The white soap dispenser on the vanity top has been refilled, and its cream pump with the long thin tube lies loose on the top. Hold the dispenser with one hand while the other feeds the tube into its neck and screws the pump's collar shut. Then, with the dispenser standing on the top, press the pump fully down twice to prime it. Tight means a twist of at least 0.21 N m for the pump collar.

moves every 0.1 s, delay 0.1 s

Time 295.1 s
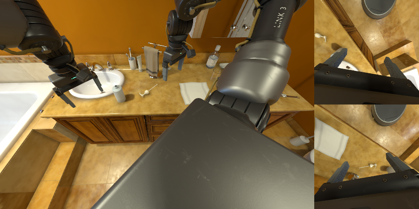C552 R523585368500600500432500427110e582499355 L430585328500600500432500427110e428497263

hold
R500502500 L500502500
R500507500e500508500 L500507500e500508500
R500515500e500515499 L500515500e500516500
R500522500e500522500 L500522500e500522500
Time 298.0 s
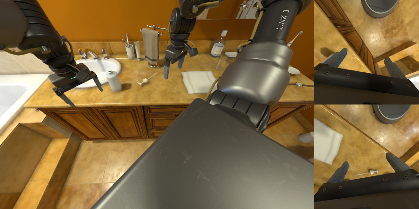C552 R524583371496600502436499423110e585500355 L430585328500600500432500427110e428496263

R504494514505492506500e517508495
R504494516505491506500e518510495
R505495518506490506500e519512495
R505495519507489507500e520514494
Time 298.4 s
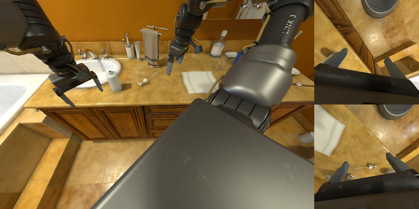C552 R525581377487599507445499416110e592503352 L430585328500600500432500427110e427496263

R505494521508488507500e521516494
R505495521509487507500e520519495
R505496522509486506500
R504496523510485506500
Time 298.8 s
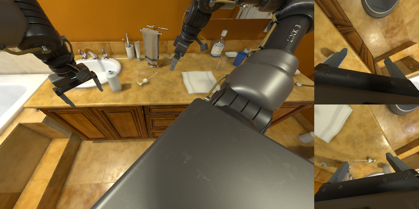C552 R528579386475596515461504408110e600510350 L430585328500600500432500427110e428497263

R504497524512484506500
R502499524513483505500
R500501524514481505500
R496504523514480504500e508532504
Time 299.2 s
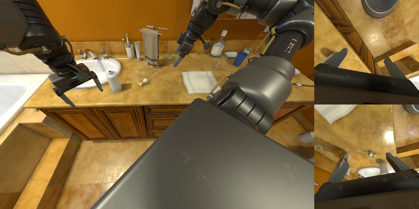C552 R529578396462590523483517403110e607521350 L430585328500600500432500427110e427497263

R491509519513478503500e503535508
R485515516513475502500e498536511 L500500500
R478519513513472502500e492538515
R471521511513470502500e486537518
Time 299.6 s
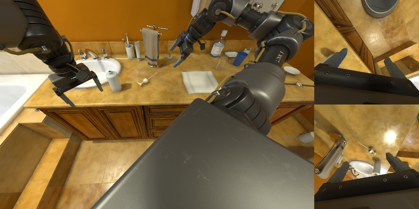C552 R525583403450583524515535407110e609535353 L430584328500600500432500427110e428496263

R464520508514469502500e480534520
R459519506516468501500e476530520 Le501500500
R454515505518467501500e471525522
R449510504520465501500e465519523
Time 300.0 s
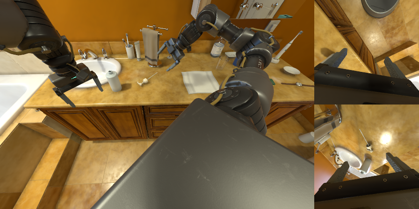C552 R509591407439578515551553432110e601550360 L430585328500600500432500427110e428496263

R448507502522465500500e462512523
R445502500524465500500e460507521
R444498499526465499500e457501520
R445494498528465498500e455495519
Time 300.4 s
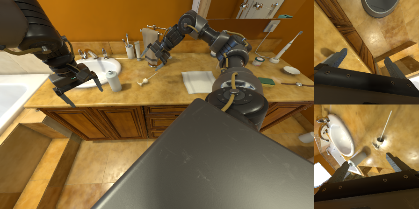C552 R487593407434575506573566484110e585556370 L431585328500600500432500427110e428496263

R446491496529464497500e453490517
R452493493528464496500e456484514
R459498490526463494500e458481511
R468506487523463492500e461480508
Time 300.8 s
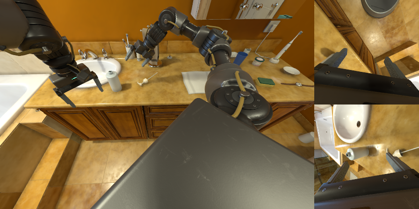C552 R466592405435576502568556548110e566553377 L431585328500600500432500427110e428497263

R477513485520463490500e461482505
R484513485518463490500e462479502
R489513487516464489500e465480501
R493510490515466490500e467480499
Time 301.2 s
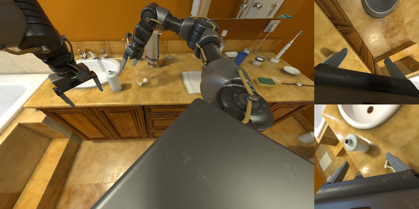C552 R457596400448585493536530588110e550543379 L431584328500600500432500427110e428496263

R496507493515467491500e470477497
R500504497514469491500e473475495
R503500500513470491500e474476494
R507497503511472490500
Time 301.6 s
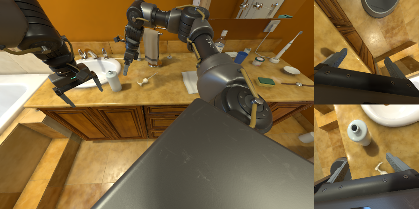C552 R456598397464593490493508599110e538534378 L431584328500600500432500427110e428496263

R512496506510475489500e479477492
R517494509510478489500e483477492
R521492511509480489500e487476491
R524491511507483489500e489478491
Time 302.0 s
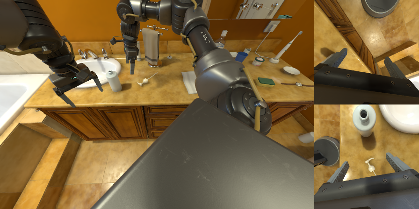C552 R462597400481598495459497591110e529525375 L431585328500600500432500427110e428496263

R524489511506486489500e491479491
R523488511506488490500e492482492
R521488510505490491500e494484493
R519488509504492492500e495486493
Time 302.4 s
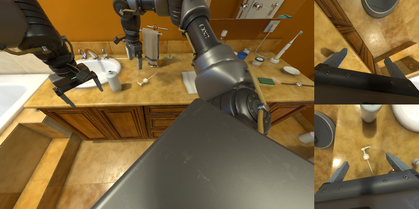C552 R471592405496600501441497581110e525517371 L431585328500600500432500427110e428496263

R515489508503493494500
R514490507502495494500
R511491505502496495500
R507494503501497497500
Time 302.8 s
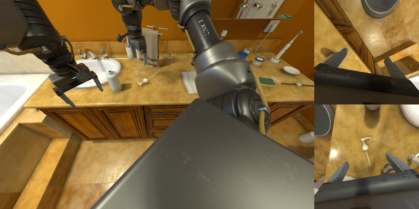C552 R478588409504600505434499575110e523512369 L431585328500600500432500427110e428496263

R504497501501498498500
R502498501
hold
R500500500
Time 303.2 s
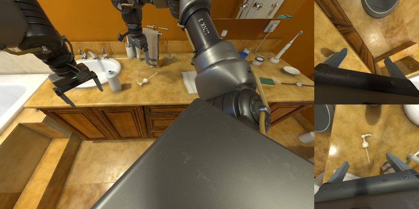C552 R479586409507600506432500574110e523511368 L431585328500600500432500427110e428496263

hold
L500500500500500500497
L500500503502496499500
L501501507505490498492
L501503514510482497500
L501505520514474495500
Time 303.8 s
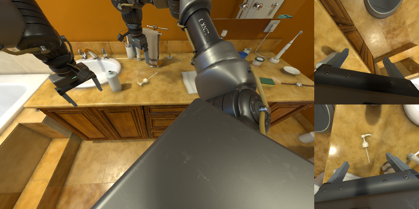C552 R479586409507600506432500574110e523511368 L431585329501600503437503423102e426497262

L502507527518467492500
L502508532521461488500
L501510534522458484500
L500512535522458480497
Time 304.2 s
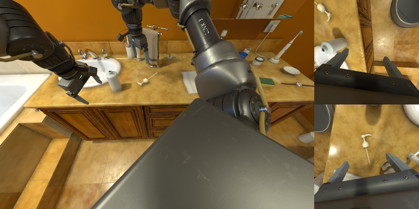C552 R479586409507600506432500574110e523511368 L432588340505596528477528407102e414503261

L500514535522460476500
L499516535522462473500
L498517534522465470500
L497519534521467466500
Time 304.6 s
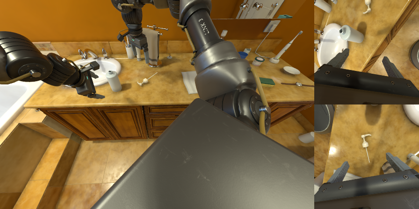C552 R479586409507600506432500574110e523511368 L432593354508580559542551425099e400519260

L497521532520470464500
L496523531520473462500
L496521528518479465500
L496519523516484469500
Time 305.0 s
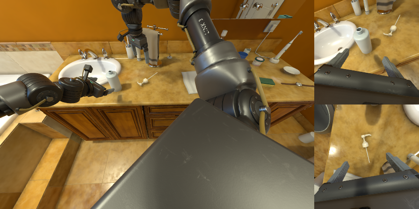C552 R479586409507600506432500574110e523511368 L430601368511555583588532466099e390547258

L497513517512489477500
L498510511509492484500
L499504506506496491500
L500503502
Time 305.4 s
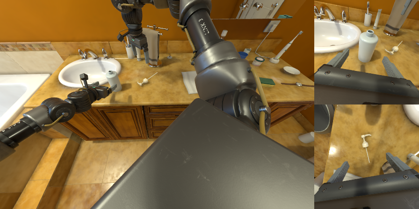C552 R479586409507600506432500574110e523511368 L429607376511536593599503487099e391568256

hold
hold
hold
hold
hold
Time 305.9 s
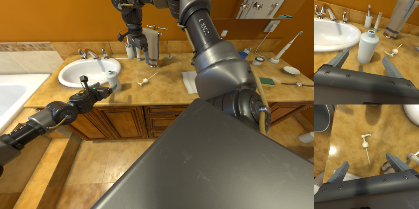C552 R479586409507600506432500574110e523511368 L428608376511533594599500488099e391571256

L501499500
hold
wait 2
L502504507
L504509515
